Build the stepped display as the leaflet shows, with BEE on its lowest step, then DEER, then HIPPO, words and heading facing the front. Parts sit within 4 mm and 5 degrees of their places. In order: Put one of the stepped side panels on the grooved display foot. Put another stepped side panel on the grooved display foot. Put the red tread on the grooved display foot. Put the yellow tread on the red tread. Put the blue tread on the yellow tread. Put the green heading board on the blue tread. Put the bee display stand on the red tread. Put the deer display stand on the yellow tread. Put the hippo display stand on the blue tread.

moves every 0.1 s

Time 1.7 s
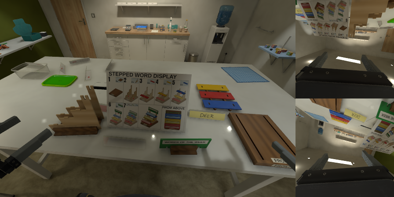C541 R602567296497516599406534491110e531541216 L428561302534509594406500534110e479546215 E505541

R500500501 L500500501
R500497501 L500497501
R500490500e500491500 L500490500e500491500
R500482500e500482500 L500482500e500482500
R500477501e500478500 L500477501e500478500
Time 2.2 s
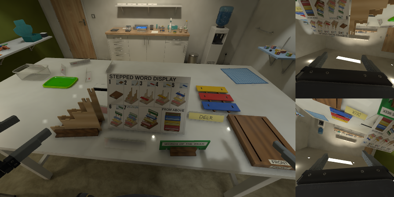C541 R602566296497515599406534491110e531542216 L428560302534509594406500534110e479548215 E505541

R500475501e499479500 L500475501e500479500
R500476500e499479500 L500476501e500479500
R500482500e500480500 L500482500e500479500
R500490501e502483500 L500490500e499483500
hold
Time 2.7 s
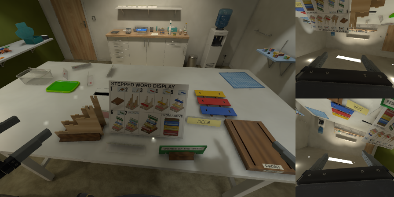C541 R602567296497516599406534491110e531541216 L428561301534509594406500534110e479547215 E505541

hold
hold
hold
L499500501500500501460
L498501504500502505460
L496503506500504511460
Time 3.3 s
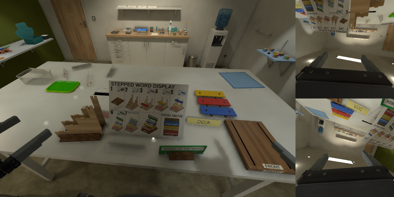C541 R602567296497515599406534491110e531541216 L428561302535510593406497535102e478546215 E505541

L493506509500507517460
L491507511500509522460
L490508513501510525461
L490509513501511525500
L491510513501512526500
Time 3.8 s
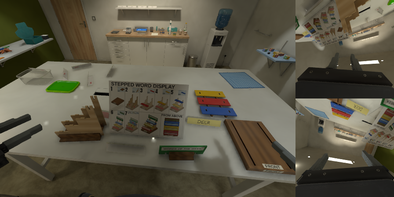C541 R602567296496515599406534491110e531541216 L423565308543525587422462550034e464542216 E505541

L491509512502513525500
L492509512503514524500
L492510512503514524500
L493511512504515523500
L493511512504516523500
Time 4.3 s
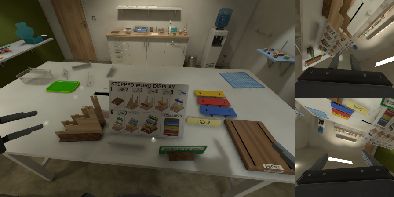C541 R602567296496515599406534491110e531541216 L419570314550542576462431562034e450539220 E505541

L493511511504516522500
L493511511505517522500
L494511512505519521500
L494511512505519520500
L495511511506519519500
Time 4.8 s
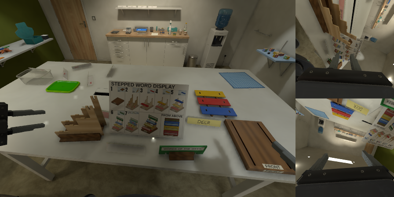C541 R602567296496515599406534491110e531541216 L415576319553555564509421560034e439537228 E505541

L495512511506519519500
L495512511506520518500
L495512511506521517500
L496512511507521517500
L496512511507522517500
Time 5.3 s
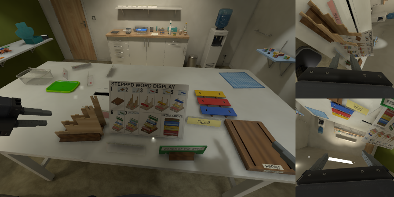C541 R602567296497516599406534491110e532541215 L412583326555568549559427535034e431536238 E505541

L496512510507522516500
L496512510507522515500
L496512511507523515500
L496512511506523514500
L496512511506524514500
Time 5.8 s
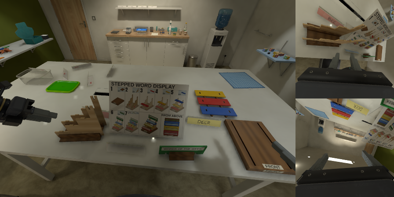C541 R602567296497516599406534491110e531541215 L410590332552578535584446495034e427535250 E505541

L496512510507524513500
L497512510507524512500
L497512510507524512500
L497513510506525512500
L497512510506525511500
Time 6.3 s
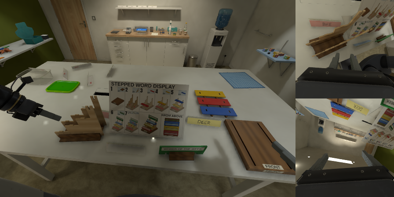C541 R602567296497516599406534491110e531541215 L408596337547585524583466455034e426535262 E505541

L497512510506526510500
L496512510506526510500
L497512510506526509500
L497512509506526509500
L497512509505526508500
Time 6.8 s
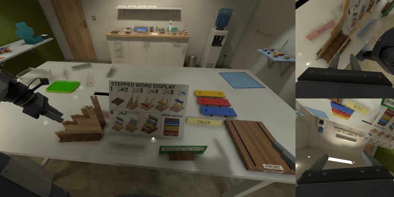C541 R602567296497516599406534491110e531541215 L405604343539591511552488415034e426536273 E505541

L497512509504526508500
L497511509504525507500
L498511509504523506500
L501517507503519505500
L504522504502513504500
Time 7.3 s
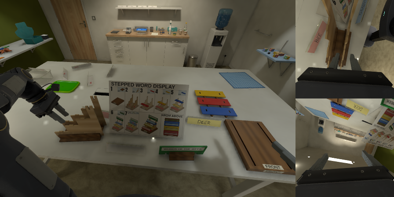C541 R602567296497516599406534491110e531541215 L404610347531595502514498401034e426538281 E505541

L505521501501507502500
L505515500
L504508500501500500500
hold
hold
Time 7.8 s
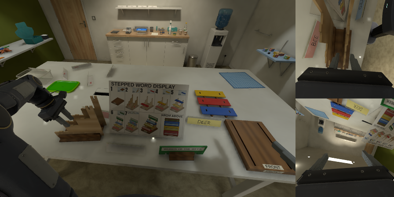C541 R602567296497516599406534491110e531541215 L406619348529596501505500400034e426539283 E505541

L500499499
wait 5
L501499499
hold
L501499499
hold
hold
L505509499
L508519498
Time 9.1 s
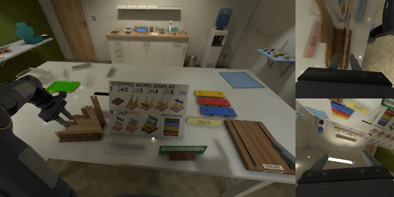C541 R602567296497516599406534491110e531541215 L406619348529596501505500400034e426539282 E505541

L510524498
L509523499
L507520500
L505516500
L503509499
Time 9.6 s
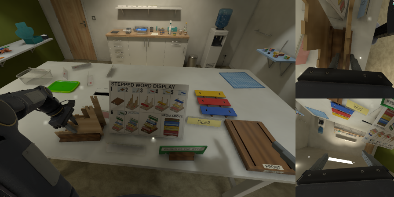C541 R602567296497516599406534491110e531541215 L411632348529596501505500400034e426540285 E505541

hold
hold
hold
L500499500500500500466
hold
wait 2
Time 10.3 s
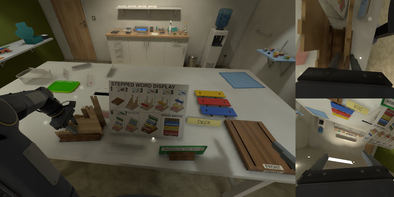C541 R602567296497516599406534491110e531541215 L411632348529596501505500400034e426540285 E505541

hold
hold
hold
hold
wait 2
L501488499
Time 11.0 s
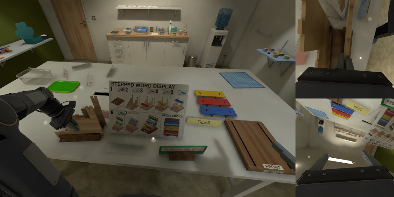C541 R602567296497516599406534491110e531541215 L411632348529596501505500400006e426540285 E505541

L501477499
L501469499
L503465498
L509463494500497500500
L516463489500493500500
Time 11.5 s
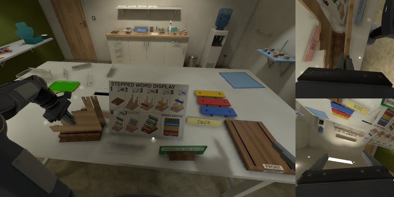C541 R602567296497516599406534491110e531541215 L412617347529596502507500400006e427537278 E505541

L526460484500490500500
L532461480500488499500
L534462479500486499500
L532465479500487499500
L526471483499490500500
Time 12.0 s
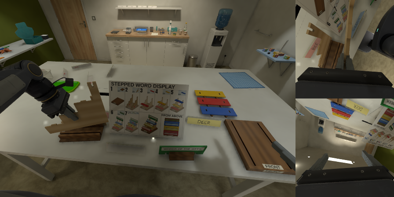C541 R602567296497516599406534491110e531541215 L426598338528596508527500404006e425535255 E505541

L521476487499491500500
L516483491500493499500
L511488493500496499500
L506493497
hold
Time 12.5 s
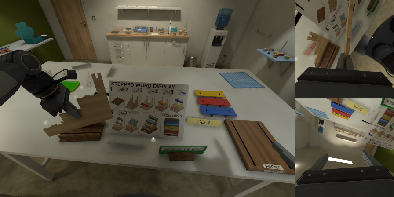C541 R602567296497516599406534491110e531541215 L435588333527596511539500408006e424536248 E505541

L501500500500500500500
hold
hold
B500499499
B500495491
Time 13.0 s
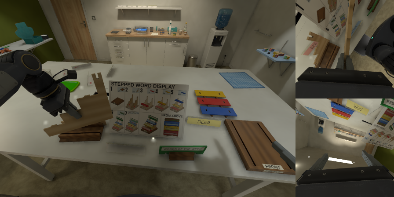C541 R602567296497516599406534491110e532541215 L435588332527596511539500408006e424536248 E505541

B500487476
B500479459
B500471445
B500466437
B500465434
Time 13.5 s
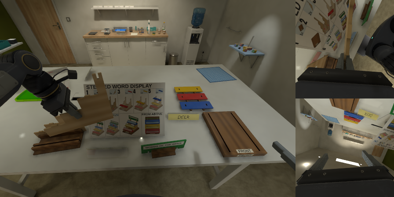C541 R602567296497516599406534492110e532541215 L436588332527596511539500408006e424536248 E505541

B500466435
B500470443
B500475453
B500483467
B500492484
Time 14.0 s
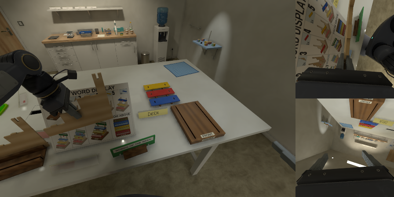C541 R602567296496516599406533491110e530541215 L435588332526596511539500408006e423536248 E505541

B501495489
B504490480
B508481462
B511473448
B513468438
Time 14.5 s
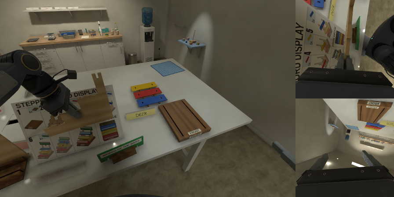C541 R602567296497516599406534492110e532541216 L436588333527596511539500408006e425536248 E505541

B513466434
B513466434
B511470441
B509477454
B506484469
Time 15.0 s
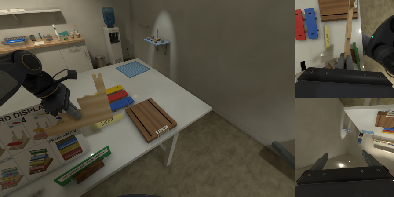C541 R602567296496516599406534491110e531541215 L435588332526596511539500408006e424536249 E505541

B503492485
hold
hold
hold
hold
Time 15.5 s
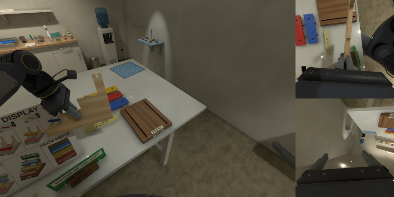C541 R602567296497516599406534491110e532541215 L435588332527596511539500408006e424536248 E505541

hold
L509502506500494500500
L519506514500488500500
L529509522500482500500
L535512527501478500500
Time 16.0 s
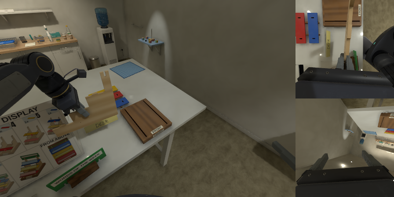C541 R602567296497516599406534491110e531541215 L443591338524596515554500416006e424536251 E505541

L539513530501475499500
L542514532501473499500
L542514533501472500500
L543514533501472500500
L543514532501472499500
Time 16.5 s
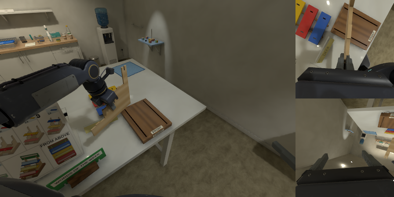C541 R602567296497516599406534491110e531541215 L462598354515596525585500447006e428535268 E505541

L541514531501472499500
L542514531501472500500
L541514531501473500500
L541514531501472499500
L541514531501471499500
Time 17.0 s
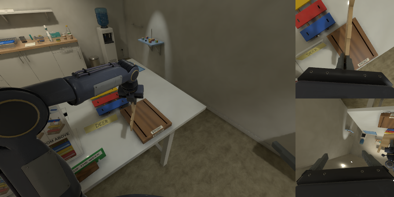C541 R602567296497516599406534491110e531541215 L484606371501595530600500496006e445537291 E505541

L541514530501472500500
L539513529501474500500
L536512526501476500500
L531511522501478500500
L523511516501484500500
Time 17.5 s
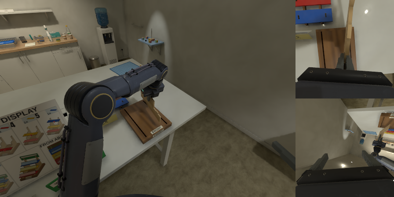C541 R602567296497516599406534491110e531541215 L507614387485595527588500547006e470548308 E505541

L517512512501488500500
L509514507500493500500
L505515503500496500500
L501514501
L500512499
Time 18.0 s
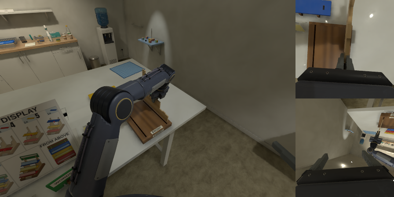C541 R602567296497516599406534491110e531541215 L512622391482595525581501559006e478555314 E505541

L499507499
hold
hold
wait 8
L498498498
hold
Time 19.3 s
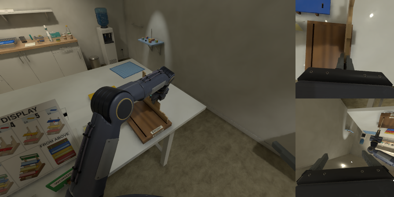C541 R602567296497516599406534491110e531541215 L512624391482595525581501558006e478555314 E505541

hold
L499499499
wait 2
L499501499
L500503500
L500505500
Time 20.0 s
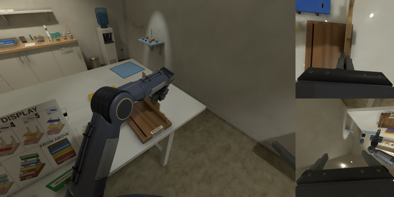C541 R602567296497516599406534491110e531541215 L512626392482595525581501558006e478555314 E505541

L499505499
L499504498
L500503498500500499500
L500504498
L499504499499500499500
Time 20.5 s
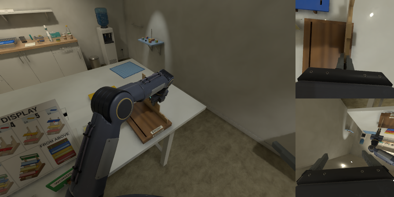C541 R602567296497516599406534491110e531541215 L512629391483595524581500558006e478556315 E505541

L499504499
L499504500
L499505499
L499505499
L499504499
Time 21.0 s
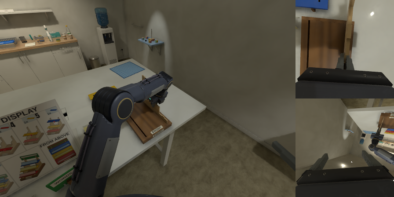C541 R602567296497516599406534491110e531541215 L512632392483596523581500558006e478557316 E505541

L499504499
L499503499
hold
L499499499
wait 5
L500499498500500499528
hold
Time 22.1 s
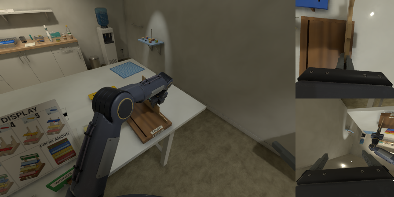C541 R602567296497516599406534491110e531541215 L512632392483596524581500558006e478557316 E505541

hold
hold
hold
hold
hold
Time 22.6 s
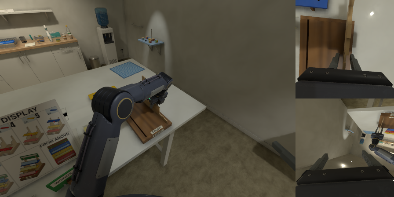C541 R602567296497516599406534491110e531541215 L512632392484596524581499558034e478557316 E505541

hold
hold
L501488496
L503476493
L504468490
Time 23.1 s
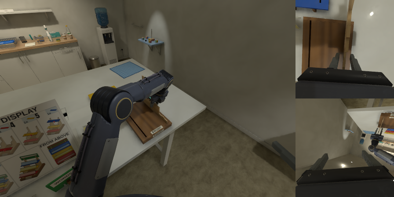C541 R602567296497516599406534491110e531541215 L513627390484596524581499558034e478555314 E505541

L500466488500502501500
L485468484499507502500
L469471479499511502500
L457475475499515503500
L452477472498517504500
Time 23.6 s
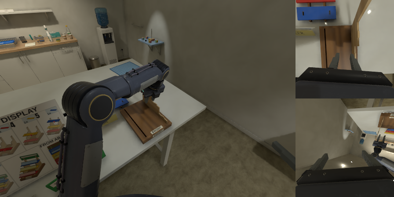C541 R602567296496516599406534491110e531541215 L505613383484595525588502548034e466544303 E505541

L449478472498518504500
L449479472498518504500
L450479473499517505500
L451478473499517505500
L449478472499518505500
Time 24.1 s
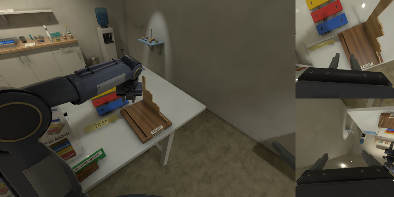C541 R602567296496516599406534491110e531541215 L476600367485595528599511513034e443535284 E505541

L449479472499518505500
L449478473500518505500
L451478474500517504500
L452479474500517504500
L456481475500516504500
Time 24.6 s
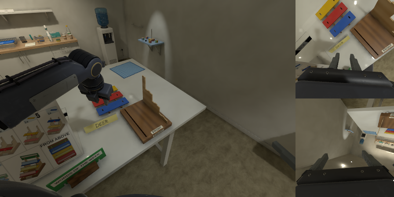C541 R602567296496516599406534491110e531541215 L449589352488594533596519480034e426535261 E505541

L461483479501514504500
L469486483501512504500
L478491488500508503500
L484493492500505502500
L492496496500503501500
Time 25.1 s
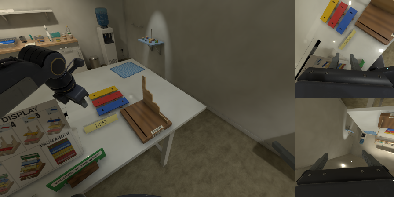C541 R602567296497516599406534491110e531541215 L434582344490593536590524463034e420538248 E505541

hold
hold
hold
hold
hold
L502500501
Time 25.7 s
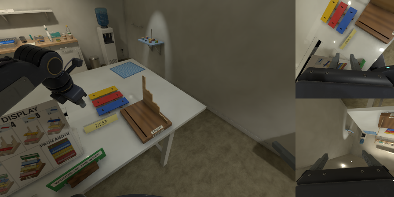C541 R602567296497516599406534491110e531541215 L433582344490593536589525461034e420538247 E505541

hold
hold
hold
B500501501
B496509509
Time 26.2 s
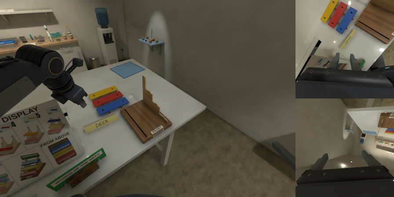C541 R602567296497516599406534491110e531541215 L433582344490593536589525462034e420538248 E505541

B489522523
B482535537
B478543545
B478544546
B481537540
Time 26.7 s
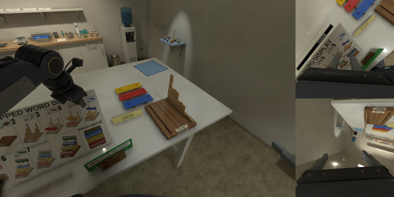C541 R602567296497516599406534491110e534541216 L433582344490593536589524462034e424538250 E505541

B488524526
B495510512
hold
hold
hold
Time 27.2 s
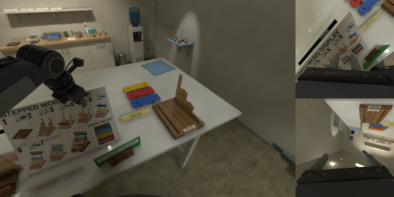C541 R602567296496516599406533491110e531541215 L433582344490593536589525461034e419538248 E505541

hold
hold
hold
hold
E503500
